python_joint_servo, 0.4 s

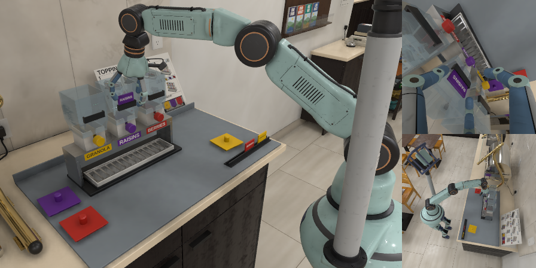R joints -23 43 43 -7 77 -95, 645 253 296, 22 1 -97, -48 87 -10, 77, tips 0 -50 147, 34 20 146, -43 26 147. Torso joints 310. Base. Camera -193 792 698, 61 -63 -49, -71 -70 1
arm.servo_j([-0.410, 0.759, 0.749, -0.118, 1.340, -1.664])
arm.gripper.move(0.077)
arm.move_thumb(0.000, -0.050, 0.147)
arm.move_index(0.034, 0.020, 0.146)
arm.move_middle(-0.043, 0.026, 0.147)
torso.move(0.310)
base.move(0.000, 0.000, 0.000)

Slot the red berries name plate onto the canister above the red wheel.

arm.servo_j([-0.412, 0.739, 0.772, -0.118, 1.337, -1.660])
arm.gripper.move(0.081)
arm.move_thumb(0.000, -0.049, 0.147)
arm.move_index(0.041, 0.024, 0.147)
arm.move_middle(-0.042, 0.024, 0.147)
